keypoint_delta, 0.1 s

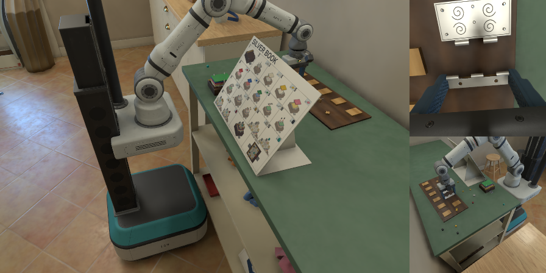R 377 631 1126, 0 100 -1, -92 0 -38, 80. Base. Camera 1506, 0 64 77, 100 1 0

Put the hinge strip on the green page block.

R499498500492501497508501503
